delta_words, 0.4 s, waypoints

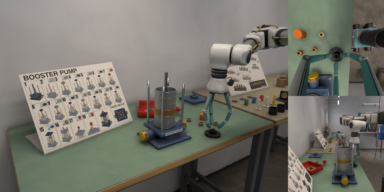R 293 411 894, 0 100 0, 5 0 -100, 30, tips 0 -22 199, 19 11 199, -18 10 199. Camera 458, 0 31 95, 100 -1 0

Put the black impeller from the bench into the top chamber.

R down 24 near 1t500499500i500500500m499500500
